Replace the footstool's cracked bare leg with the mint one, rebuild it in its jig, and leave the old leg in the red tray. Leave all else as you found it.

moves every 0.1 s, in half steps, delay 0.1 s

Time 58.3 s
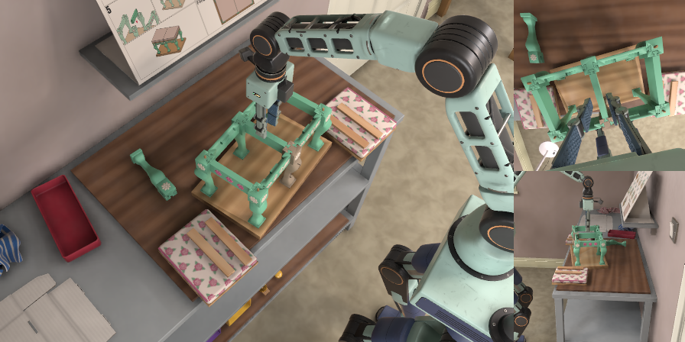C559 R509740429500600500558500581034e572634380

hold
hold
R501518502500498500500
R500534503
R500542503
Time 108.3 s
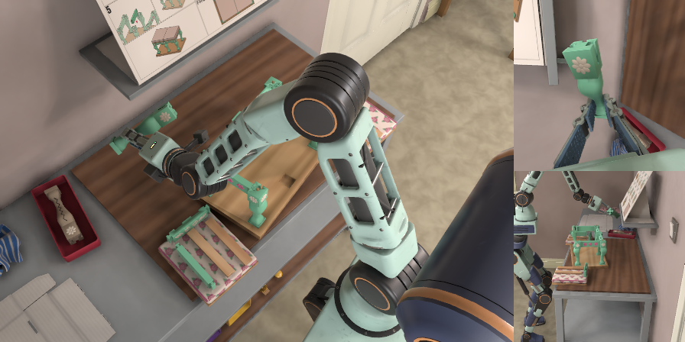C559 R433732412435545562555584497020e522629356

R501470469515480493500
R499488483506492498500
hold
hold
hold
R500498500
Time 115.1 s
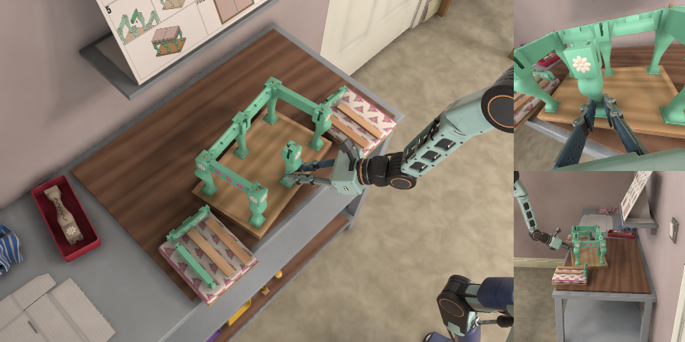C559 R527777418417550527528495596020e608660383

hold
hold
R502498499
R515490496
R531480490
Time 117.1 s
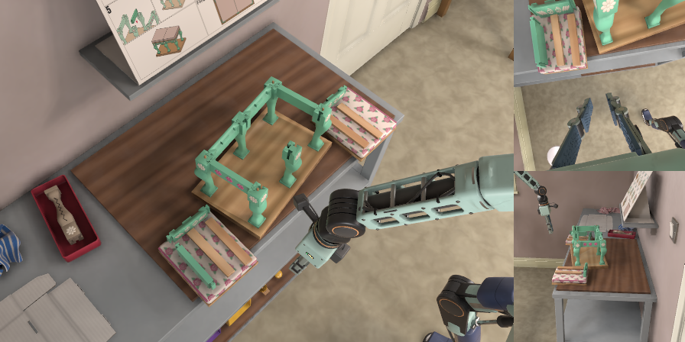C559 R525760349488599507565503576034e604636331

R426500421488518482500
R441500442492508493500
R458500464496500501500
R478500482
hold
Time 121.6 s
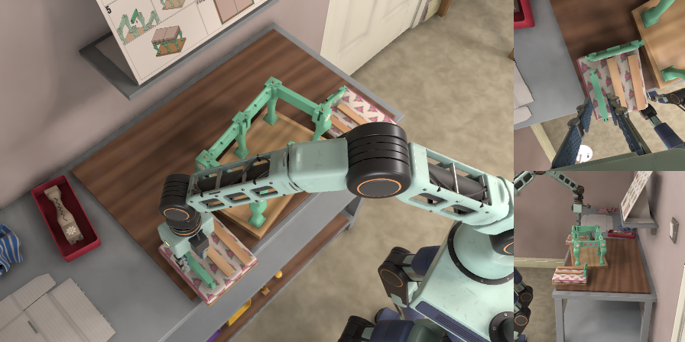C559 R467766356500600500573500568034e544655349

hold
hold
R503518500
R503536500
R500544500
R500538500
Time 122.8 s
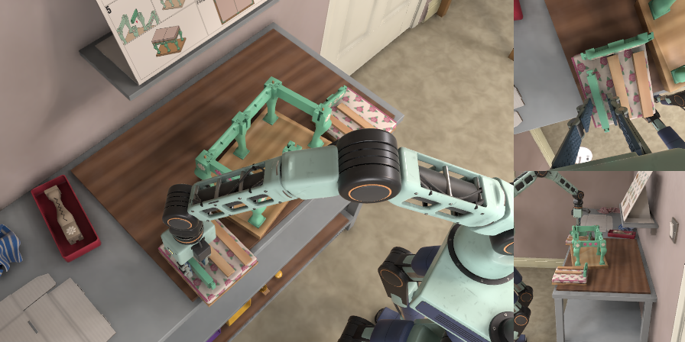C559 R467776356500600500573500568034e541659349

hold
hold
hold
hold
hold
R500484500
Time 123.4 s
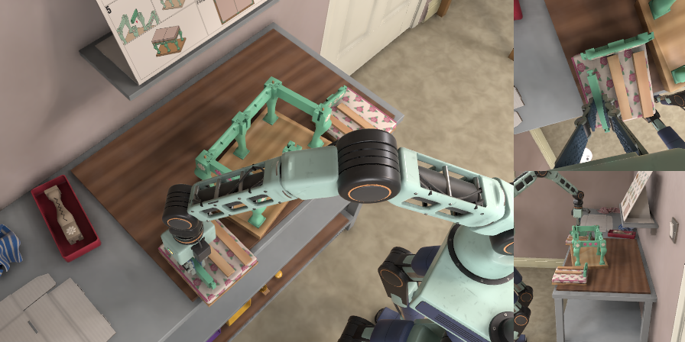C559 R467776356500600500573500568014e541659349

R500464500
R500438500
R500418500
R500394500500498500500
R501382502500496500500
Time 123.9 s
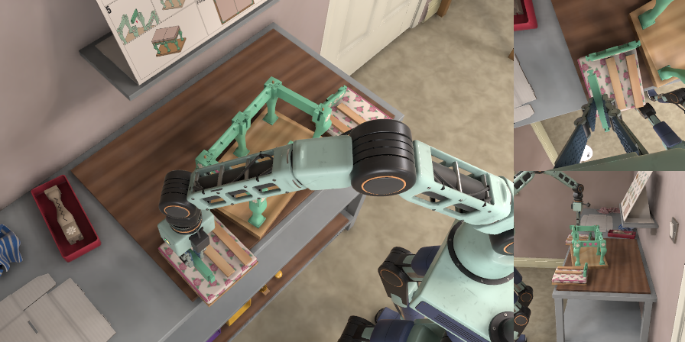C559 R467761356500600500573500568016e545653348

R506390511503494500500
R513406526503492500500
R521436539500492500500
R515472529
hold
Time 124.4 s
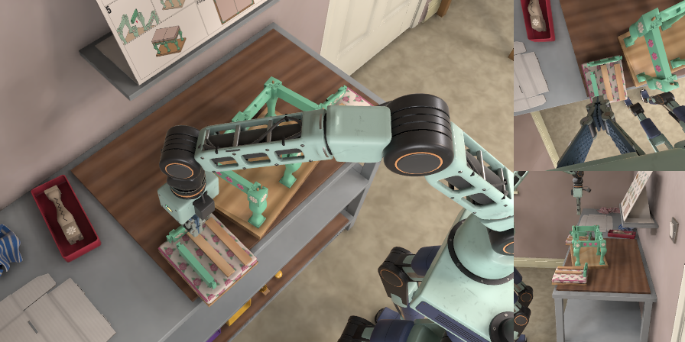C559 R471736362498600501569501572000e555642351

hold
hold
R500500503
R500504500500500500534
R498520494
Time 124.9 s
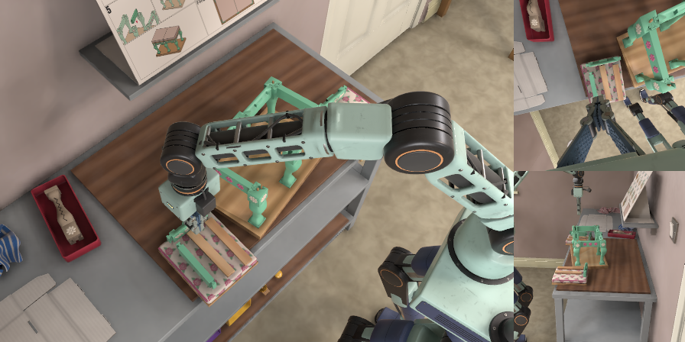C559 R471736362499600501569500572000e555642351

R496544488500504500500
R491578482499508498500
R490606478499512498500
R491610479499510498500
R496592485500506500500
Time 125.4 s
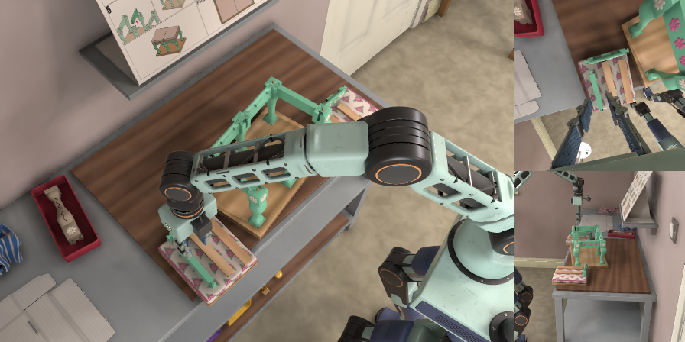C559 R469755358500600500574500568034e549648350

R497560493
R499534498
R500514500
hold
hold
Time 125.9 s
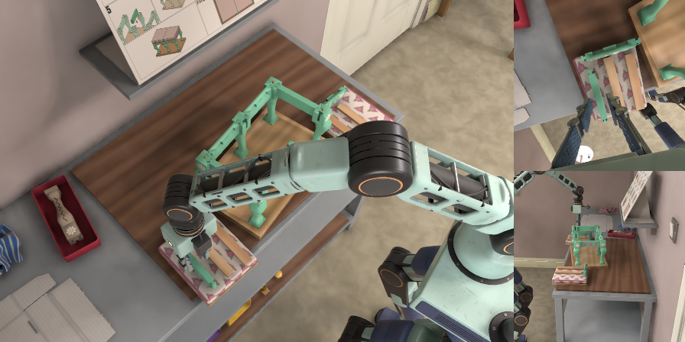C559 R468767357500600500575500567034e544655349

hold
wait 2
R497516500
R496532498
R497540500
R500534500
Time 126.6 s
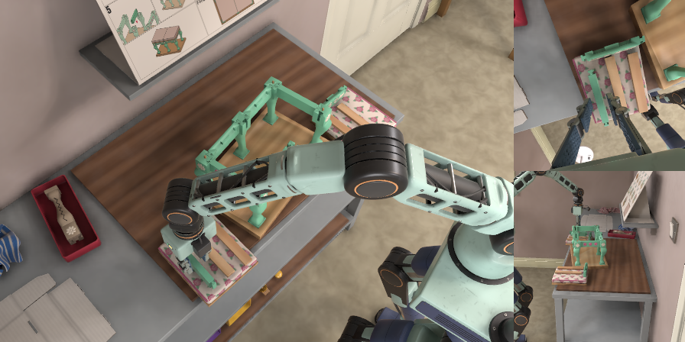C559 R467772356500600500575500567034e543656349

R500520500
hold
hold
R500500500500500500466
hold
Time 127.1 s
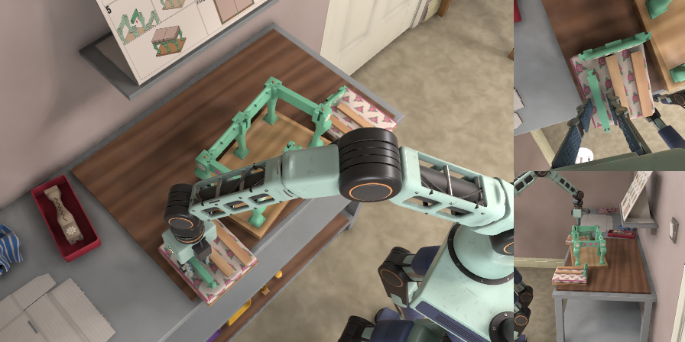C559 R467775356500600500575500567034e542659349

hold
hold
hold
hold
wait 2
R500484500
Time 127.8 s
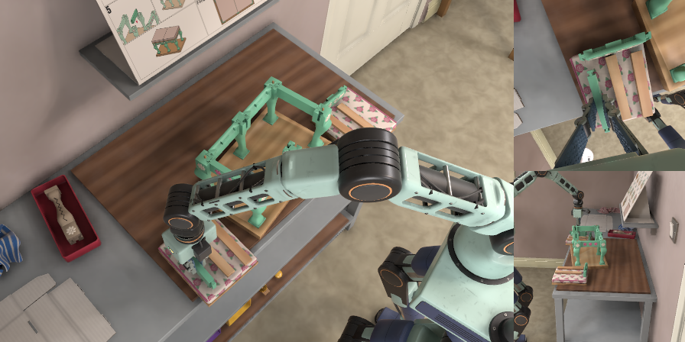C559 R467776356500600500575500567014e541659349

R500464500
R500438500
R498418501500498500500
R500396500500496500500
R501384502500496500500
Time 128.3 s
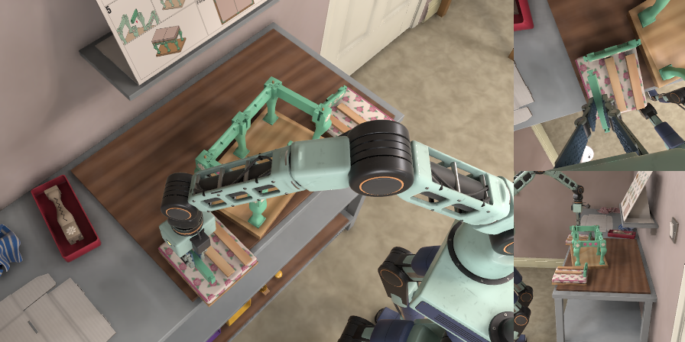C559 R467763356499600500574500567014e545653349

R506390511500494500500
R513404526501492502500
R526430548501492502500
R538454569503492500500
R547478590503492500500
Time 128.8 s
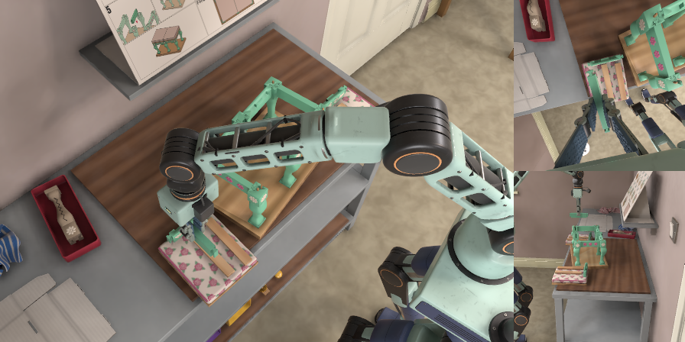C559 R471736362498600501570501571014e556641351

R555494602501492502500
R561500610500492500500
R561500610502494499500
R560500609503494500500
R558500607504492502500
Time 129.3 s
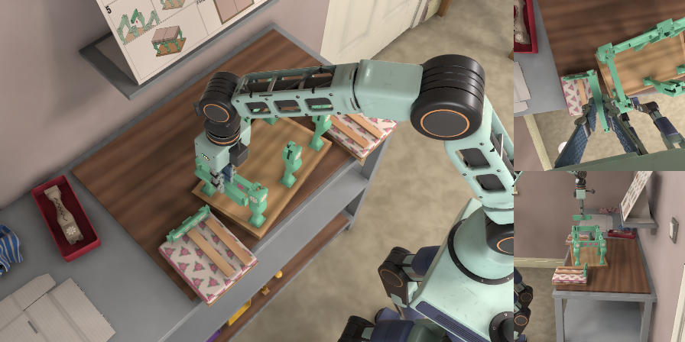C559 R486734390497600502565501576014e566633362

R561500610503492500500
R558500610501494502500
R556500604501496502500
R551500595503496500500
R539504571
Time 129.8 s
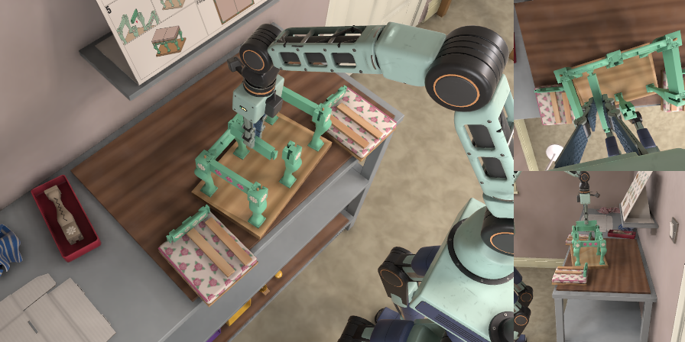C559 R502734419495600503560501580014e573631372

R525512547
R513516523
R503514507
R500508500
hold
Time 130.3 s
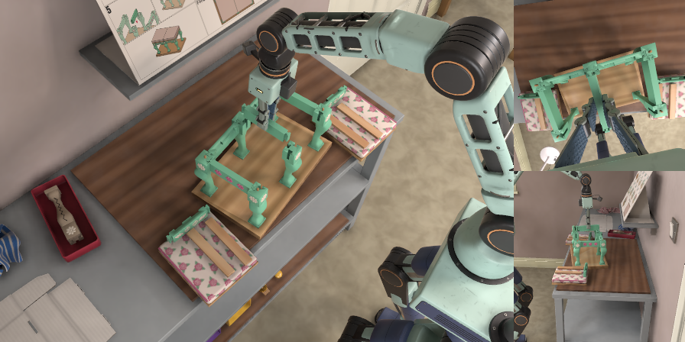C559 R508737430495600503559500581014e574632377

R500500500
hold
R499500498
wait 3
R505504496500498500500
R508510494
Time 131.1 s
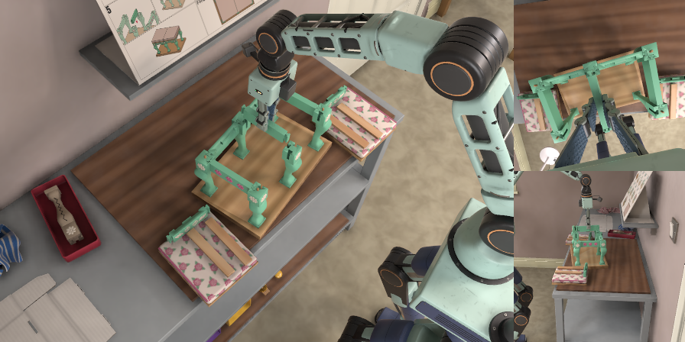C559 R508737430495600504559500581014e574632377

R506510495500498500500
R502510499
R500508500
R500508500
R502506499
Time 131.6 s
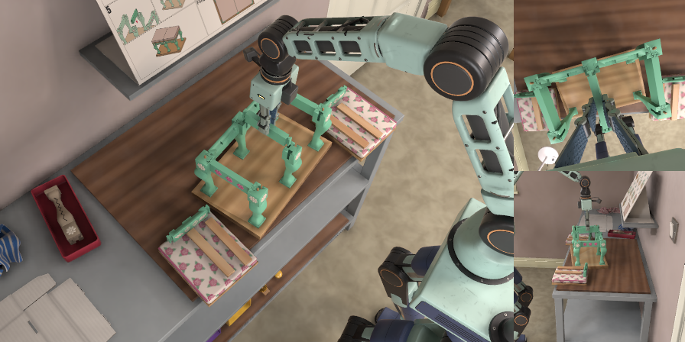C559 R509740429495600503558500582014e574632377

R503504497
R503506497
R503508497
R502508499
R498506501
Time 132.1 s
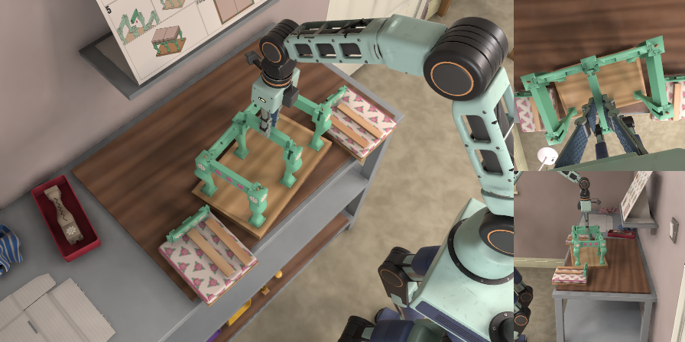C559 R510742429495600504558500582014e574632377

R497510503
R497514503
R498514501499500498500
R500518500
R498522501495500494500
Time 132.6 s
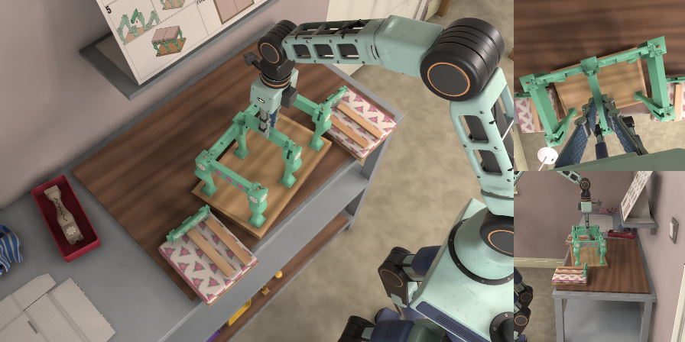C559 R509743429496600503558500582014e573633378

R497524503492500491500
hold
R505516496497500497500
hold
hold
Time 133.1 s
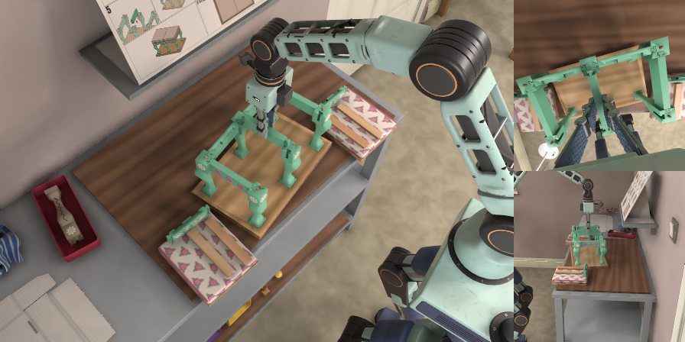C559 R508744430499600500558500582014e570636380

R505510496
R505506496497500497516
R505504496
hold
hold
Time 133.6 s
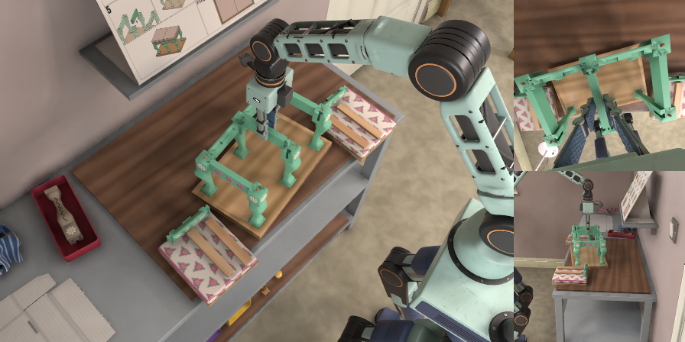C559 R509744429500600500557500582026e570636380

R498498501
R498488501501500502500
R500476500501502502500
R500470500
R500474500
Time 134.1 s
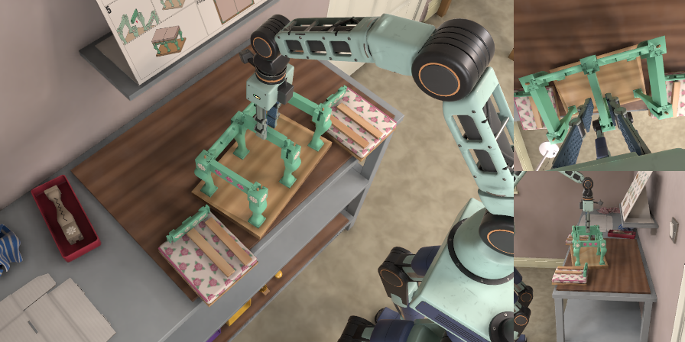C559 R509741429500600500558500581031e571635379

R500486500
hold
hold
R500500500500500500470
hold
hold
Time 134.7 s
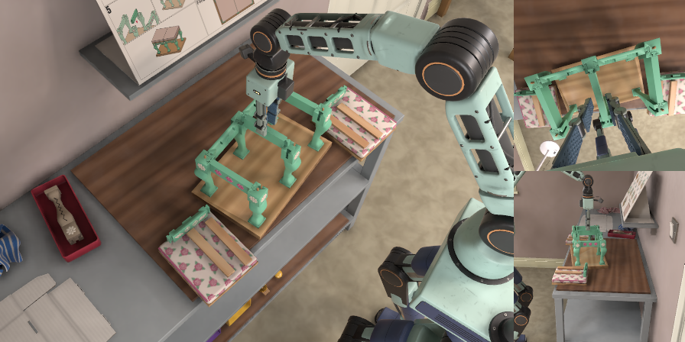C559 R509738429500600500558500581030e572634379

hold
hold
hold
R501502502
R501508502
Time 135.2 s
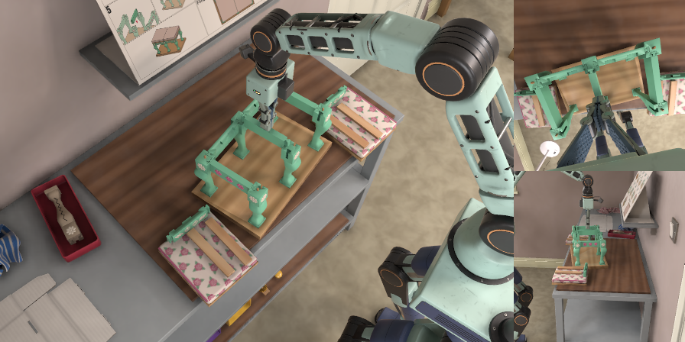C559 R509738429500600500558500581000e572634379

R500514500
R502518499
R503520497
R505528496
R503536497
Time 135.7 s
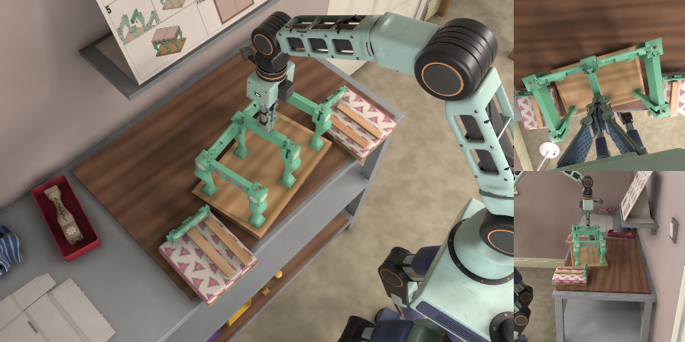C559 R509740429499600500558500581000e571634379

R497540500
R500544500
R503544497
R500552500
R498554501
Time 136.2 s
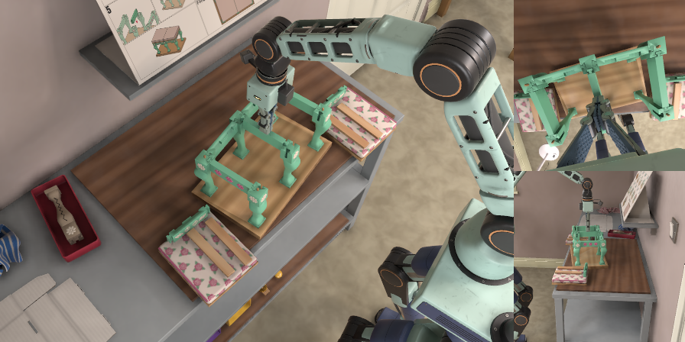C559 R508742430498600501558500581000e570635380

hold
hold
R500540500
R500526500
R500508500
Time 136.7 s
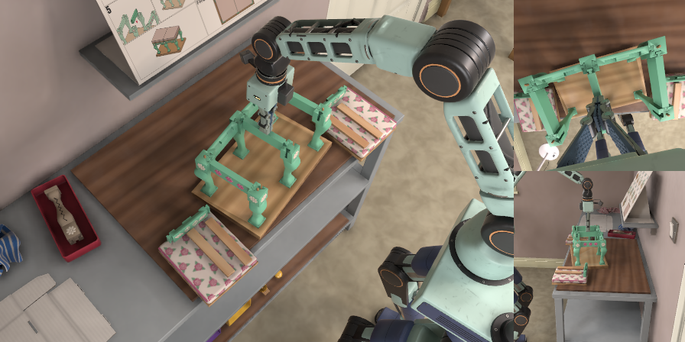C559 R508742430499600501558500581000e570636380

R500494500
R500490500
hold
hold
hold
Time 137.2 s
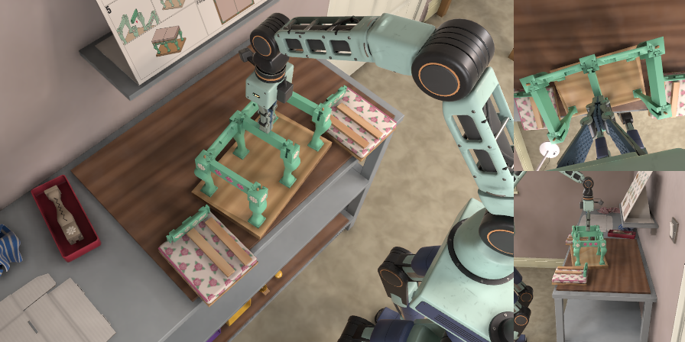C559 R508741430500600500558500581000e571635379

hold
hold
R499500498
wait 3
R495500504
R489502506
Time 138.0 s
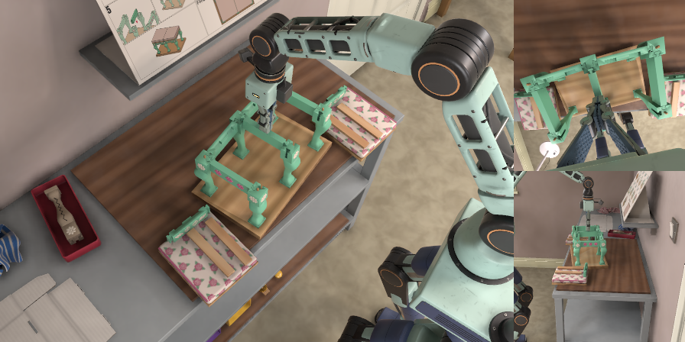C559 R508741429500600500558500581000e571635379

R491506505
R495508504
R500510500
R505514496
R508516494
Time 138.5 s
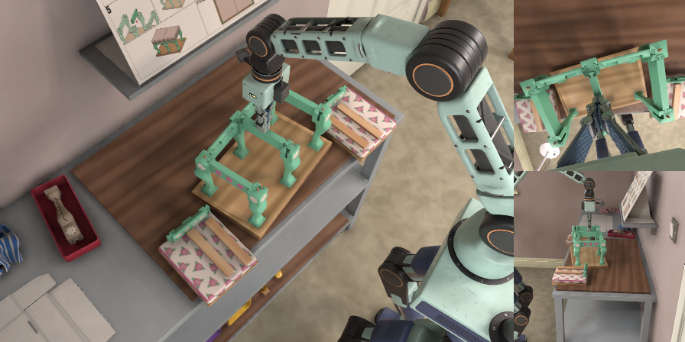C559 R507742430500600500558500581000e569637380

R511520494
R511522494
hold
R509522492
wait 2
R512524493
R514526491
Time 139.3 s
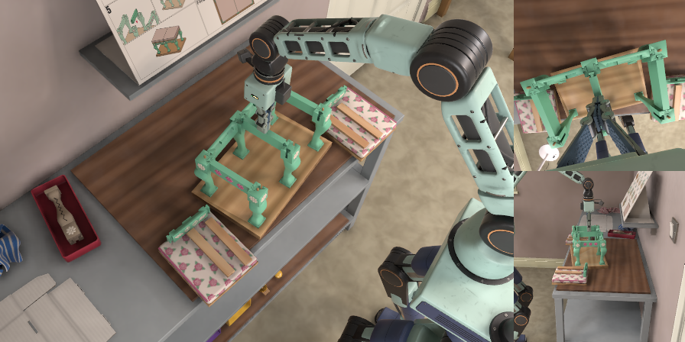C559 R507742430498600501558500581000e570636380

R515530490
R514532489
hold
hold
R511526494
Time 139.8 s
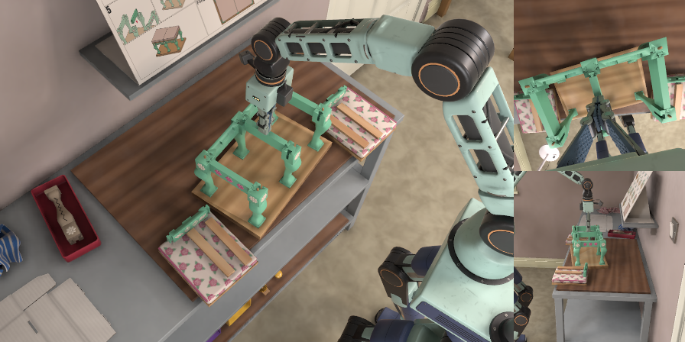C559 R508743430498600501558500581000e571635379

Re490506498
hold
hold
R498518501
R494522502
